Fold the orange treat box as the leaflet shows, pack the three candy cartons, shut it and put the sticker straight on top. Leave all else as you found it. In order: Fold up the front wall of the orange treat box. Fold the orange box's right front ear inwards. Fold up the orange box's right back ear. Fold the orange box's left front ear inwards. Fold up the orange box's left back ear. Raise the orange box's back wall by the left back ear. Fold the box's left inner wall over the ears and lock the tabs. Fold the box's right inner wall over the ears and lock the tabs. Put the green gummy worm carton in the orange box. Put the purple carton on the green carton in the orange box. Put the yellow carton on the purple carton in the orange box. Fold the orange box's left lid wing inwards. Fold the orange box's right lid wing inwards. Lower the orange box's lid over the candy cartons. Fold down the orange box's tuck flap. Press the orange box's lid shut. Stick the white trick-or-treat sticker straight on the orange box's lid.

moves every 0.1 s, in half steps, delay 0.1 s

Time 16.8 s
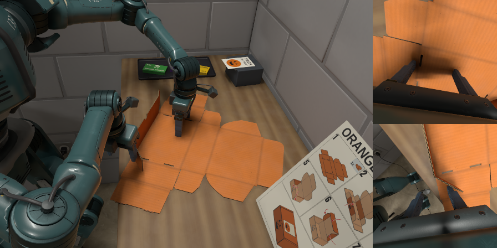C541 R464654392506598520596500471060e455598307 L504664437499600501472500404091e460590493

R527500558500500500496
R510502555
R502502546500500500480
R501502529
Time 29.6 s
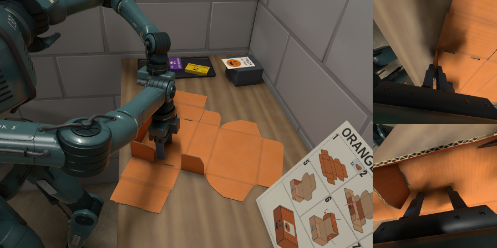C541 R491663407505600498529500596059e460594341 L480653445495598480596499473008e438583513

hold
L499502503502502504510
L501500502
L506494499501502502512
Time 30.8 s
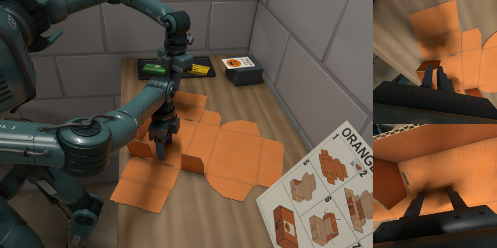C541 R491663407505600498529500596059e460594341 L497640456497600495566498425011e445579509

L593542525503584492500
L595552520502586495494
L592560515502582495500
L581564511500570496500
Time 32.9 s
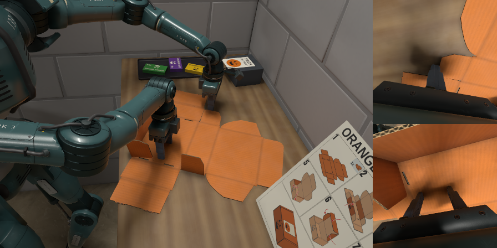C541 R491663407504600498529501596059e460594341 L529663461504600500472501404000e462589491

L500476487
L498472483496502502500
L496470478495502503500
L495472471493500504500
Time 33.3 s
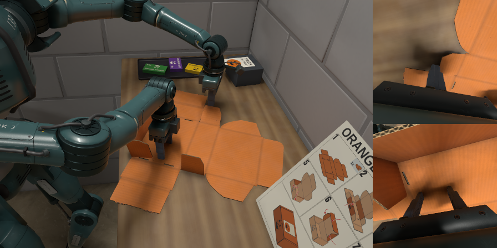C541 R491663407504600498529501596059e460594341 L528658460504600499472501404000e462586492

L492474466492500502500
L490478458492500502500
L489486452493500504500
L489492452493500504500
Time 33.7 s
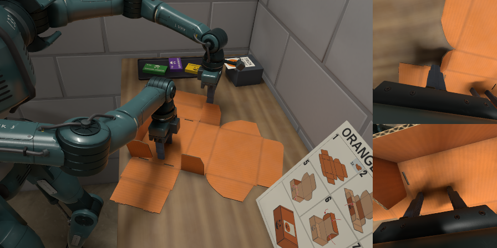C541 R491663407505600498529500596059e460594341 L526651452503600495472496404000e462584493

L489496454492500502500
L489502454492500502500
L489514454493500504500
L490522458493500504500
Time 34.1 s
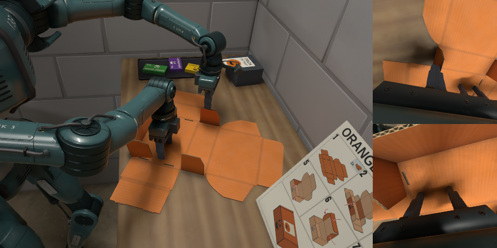C541 R491663407505600498529500596059e460594341 L523650442502599490472491405000e463584491

L492530466495500503500
L493534472495500503500
L497536479
L499536485
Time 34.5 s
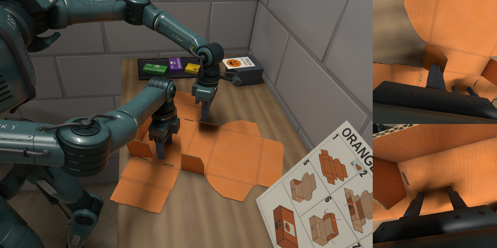C541 R491663407504600498529500596059e460594341 L521656434500599486472486405000e465588488

L499538489
L499538494
L500526496
L502512499
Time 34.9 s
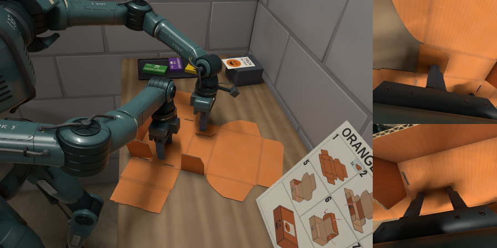C541 R491663407505600498529500596059e460594341 L520663432500599486472486405000e465591486

hold
L503510501
L511490508504500503500
L521466521506502504510
L533436535512502501509
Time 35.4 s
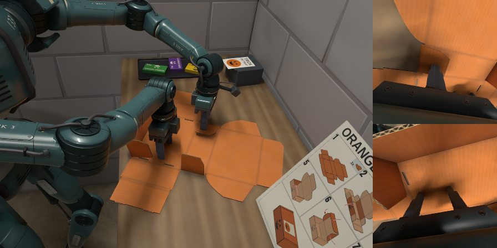C541 R491663407505600498529500596059e460594341 L522661433499599488472488405000e466591485

L534424546517500498520
L531436540515500499500
L525458528512500501519
L517480512508500503500
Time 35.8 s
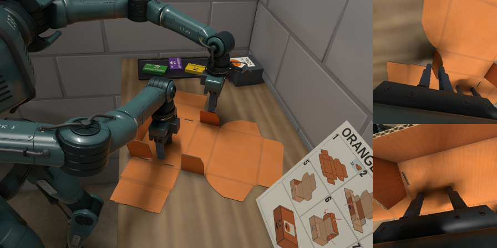C541 R491663407505600498529500596059e460594341 L528646441499600498472498404023e468583484

L509496500504500504504
L505504497
hold
hold
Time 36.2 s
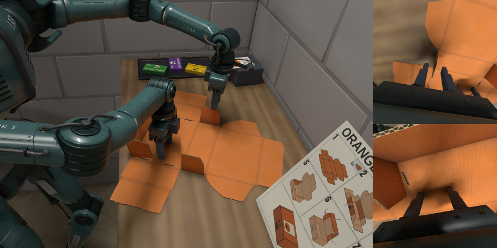C541 R491663407504600498529500596059e460594341 L529644441497600501472500404032e469582481

hold
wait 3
L505504502
hold
L503504501
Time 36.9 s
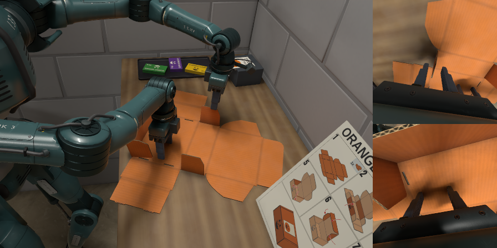C541 R491663407504600498529500596059e460594341 L530644442497600501472500404032e469582481

hold
R502524499 L503508501501500502496
R501524497 L504530500
R502522495 L504550498500500500497
L502552499
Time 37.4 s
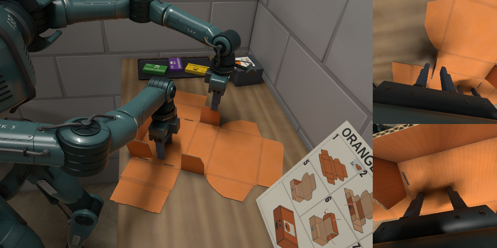C541 R491663407505600498529500596059e460594341 L530647441497600501471500404028e470583480

L503538501500500500497
L503522501
L502508499498500501497
Le499492503
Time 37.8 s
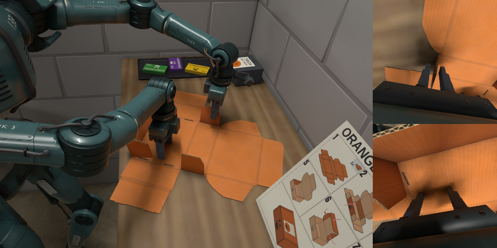C541 R491663407504600498529500596059e460594341 L530655441497600501472500404022e470587479

L503502501500500500497
hold
L502502499500500500497
hold
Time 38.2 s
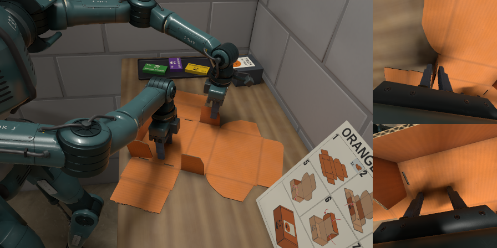C541 R491663407504600498529500596059e460594341 L530655441497600501471500404016e470586479

L503502501500500500497
hold
L503504501501500502497
hold
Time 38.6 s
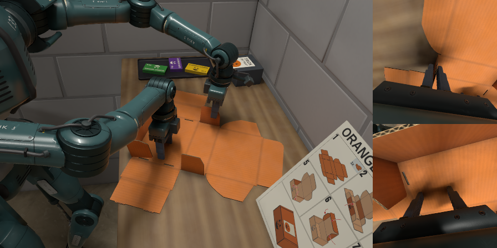C541 R491663407504600498529500596059e460594341 L530655441497600501471500404010e470586480

L502504499500500500497
hold
L503502505
L501500506501500497500
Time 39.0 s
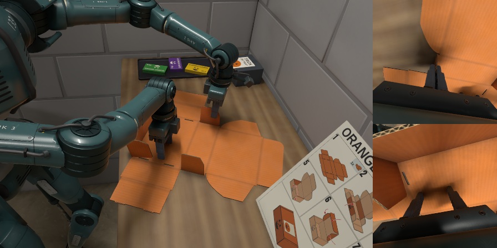C541 R491663407504600498529500596059e460594341 L530655441497600500471499404002e470586479

L496496506500500496500
L489492510498500492507
L481486512499500489500
L475484512499500489500
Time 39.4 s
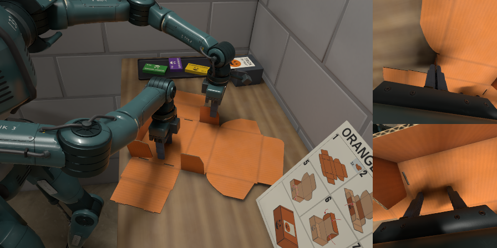C541 R491663407504600499528500596059e460594341 L529654441502600499472499404002e468585483

L470484511496502488500
L463488511496502487500
L461492511495502485500
L458498510495504485500
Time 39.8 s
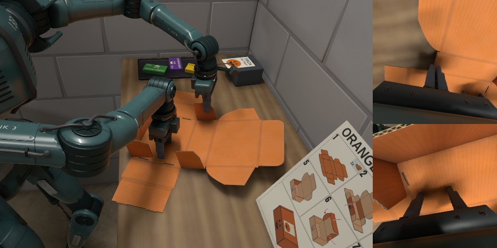C541 R491663407504600499528500596059e460594341 L523651444514599497473500404003e461583494

L457506508496504487507
L457516508495504489500
L454528507495504489500
L457538508496502493500
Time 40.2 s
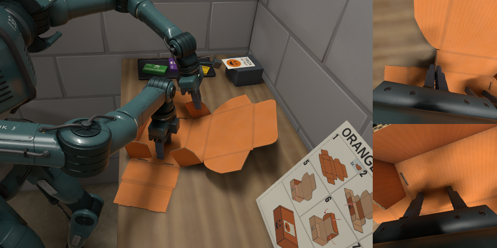C541 R491663407504600499528500596059e460595341 L516650446529595492473500404004e451583504

L462548508497502495500
L468552507498504496500
R505518493499504498503 L476548505498502496500
R497496495500512500500 L484544504500502500500
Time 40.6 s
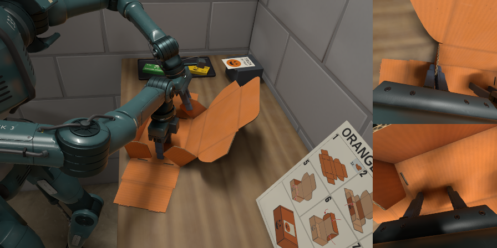C541 R491663407504600499528500596059e460595341 L510653447538592489473500404004e444585510

R489470496500524500505 L490534503500502500500
R483436502502544499500
R479420503503564501500 L496522502
R481426503503574501500
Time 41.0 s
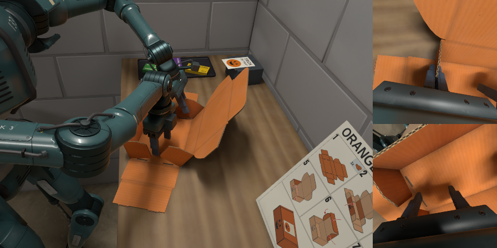C541 R489659407504600498541500591066e461591339 L507657448541590487472499404004e441586511

R484440499502578504509
R489454492502580504500 L498520501504502503500
R489466483502582504514
R490484471501582502500
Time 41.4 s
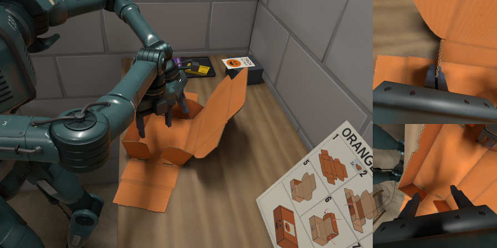C541 R484642406502600498587499549075e462585336 L507657448541590487472499404003e441586511

R493498463501578502513
R496504464502568504500
R496506469504556503504e497518466
R498504479501540502500e497512475
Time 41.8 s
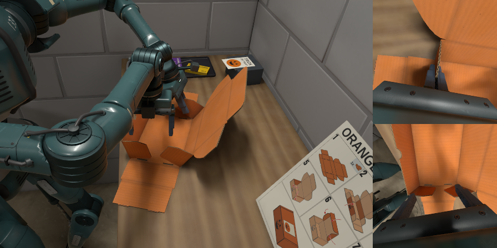C541 R482640399500600499600500493097e462585328 L507657448541590488472500404003e441586511

R500504487500526500500
R501502493500512500500
R502502499
hold
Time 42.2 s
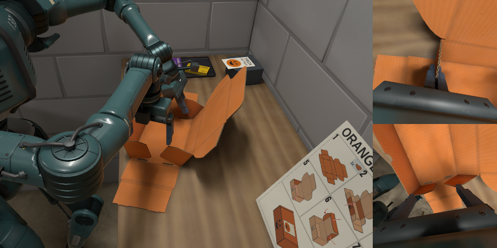C541 R481640395500600500596500472101e461587324 L507657448541590488472499404003e442585511

hold
L500518500502502504492
hold
L496520502
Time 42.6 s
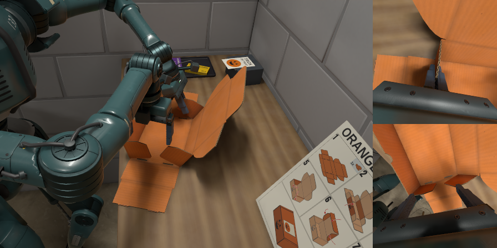C541 R481640396500600500596500472101e461587324 L507657448541590488472499404003e442585511

L493524504505502506500
L487528504505502511500
L481534507506502513500
L477538507506502517500
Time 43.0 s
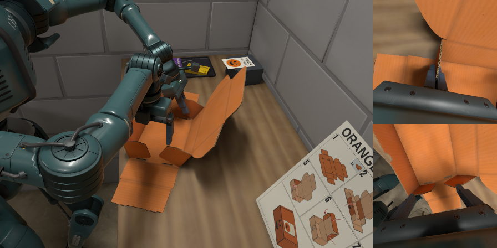C541 R481640396500600500596500472101e461587324 L507657447541590487472499404002e442585511

L472544507508502521500
L470548508509502522500
L470548508509504522500
L472546507509504522500
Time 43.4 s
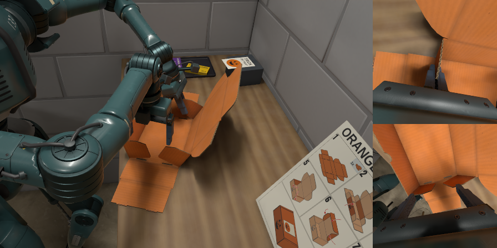C541 R481640396500600500596500472101e461587324 L506658448538592487473498404003e442586511

L477544507
hold
hold
hold
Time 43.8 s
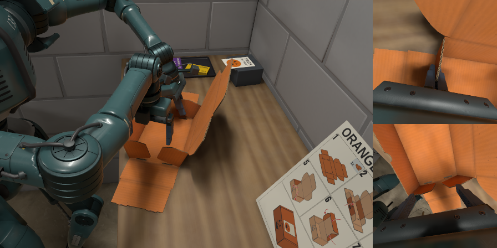C541 R481640396500600500596500472101e461587324 L504660448535593488472498404003e442586511

hold
R504504500500500500509
R509520496500492500500 L488530504504500512500
R514534493498486501500 L493526504503500510500
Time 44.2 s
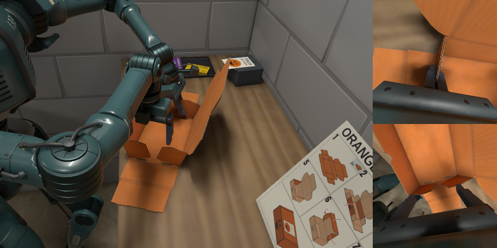C541 R481641395500600500596500472101e461587324 L504660448534593488472498404002e442586510

R512534496498490501500 L495522503504500507500
R504524500500496500497 L496516502502500504500
R502528499 L501512502501500502500
R501528497500500504492 L503508501501500502510
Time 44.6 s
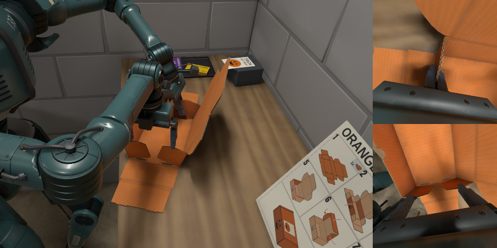C541 R483645395502600500598498479109e461589324 L504660448535593488472498404002e442586510

R498534496 L503506501501500502500
R493536499500500509481 L504502500500500500509
R492542497500500509500 L504496500
R493542499501500506473 L501490502501502502504
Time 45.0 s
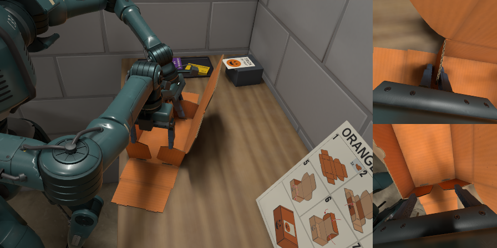C541 R483645395503600500598497479089e461589324 L504661449535593488472498404016e442586511

L491466504
L480440510501498502500
R494530496 L474424533501494506500
R495528498 L473424558502488513492
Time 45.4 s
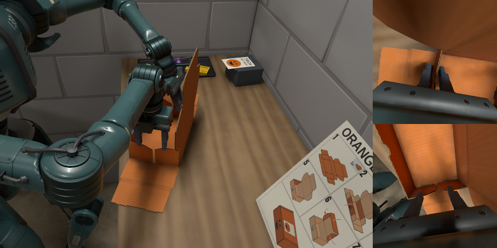C541 R483647395501600501598499479060e461590323 L502653450535593489472499404020e439583513

R495524498 L482454589502480521500
R495518498497500504507 L495492612503474530493
R495516498 L509522618504476531500
R495518498498500501500 L518542609505480529495
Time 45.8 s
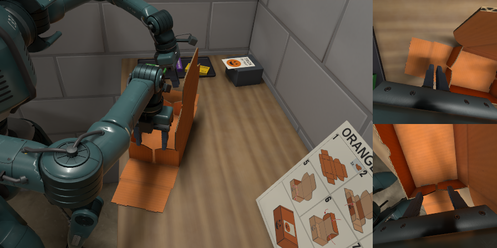C541 R482647395500600501598500479066e461590324 L498643468522597494486497401005e429579518

L525556599506486526500
L526564585505490520500e535508485
L518568554504494512500e530510485
L510564520503498505500e527510487
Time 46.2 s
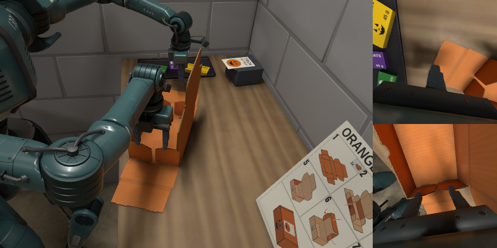C541 R483647395500600500598500479067e461590324 L502654490503600499498499400000e433581516

L504554503e520510490
L502536499e511508495
L499518498e504506498
Le502502499
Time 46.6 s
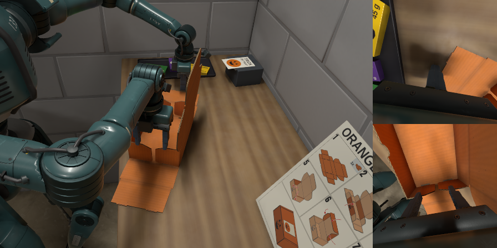C541 R482647395500600500598500479067e461590324 L503664492500600500499500400000e438583513

hold
hold
hold
R496520497 L500508491
R499522498 L500508482
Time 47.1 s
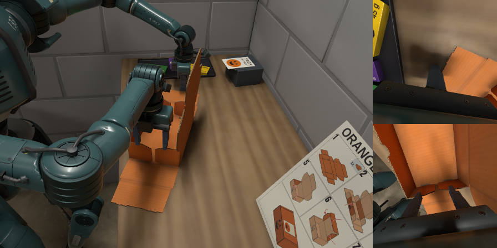C541 R482647395500600501598500479067e461590324 L503665492500600500499500400000e437583513

L498506479
L499504480
L500490487
L501472488
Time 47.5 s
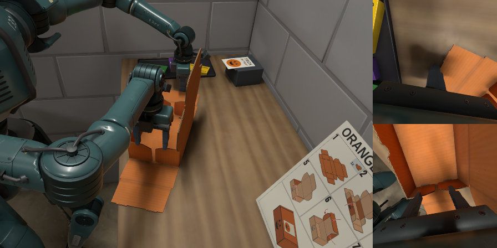C541 R483647395501600500598500479066e461590324 L503665490500600501499501400000e438583513

L501462484496504502500
L499462476492508502500
L497466470487510502500
L495468462486510503500
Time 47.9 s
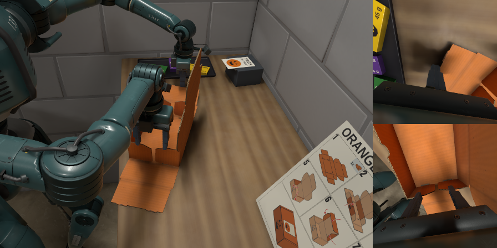C541 R483647395501600500598499479066e461590324 L503658489500600499497499400000e437582514

L494474456482512504500
L492480453479512503500
L491492451483512502500
L491502451487514502500
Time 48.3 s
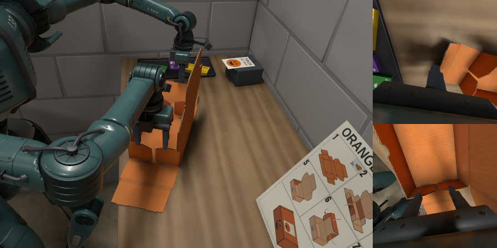C541 R483647395501600500598499479066e461590324 L501650482498599489489489401000e435580515

L491516455489514501500
L497516470491510500512
L497496477494506501500
L498476479496504500523
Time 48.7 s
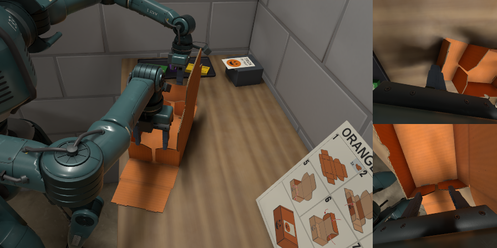C541 R483647395501600500598499479066e461590324 L500652474496598482481481404003e436581514

L496460469
L492456457498500501522
L491464446
L490478440500500500522
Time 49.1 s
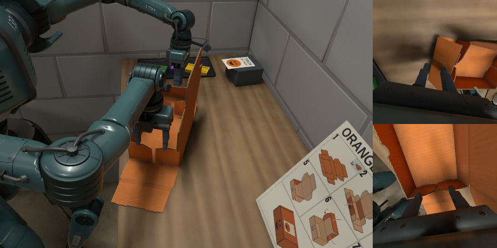C541 R483647395501600500598499479066e461590324 L498644467496598480479479404035e437580514

L490494438498500501500
L490508440496500502519
L494518452
L496524464499500498504
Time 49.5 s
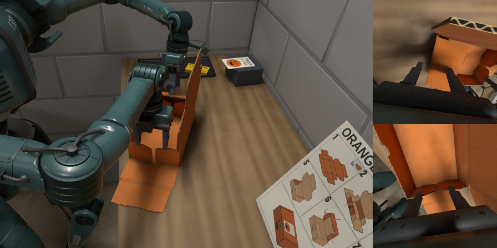C541 R483647395501600500598499479066e461590324 L496642454495598479479478405065e441580512

L502534472501498493500
L507542479504496485490
L514540484511496477500
L520536490514496471488
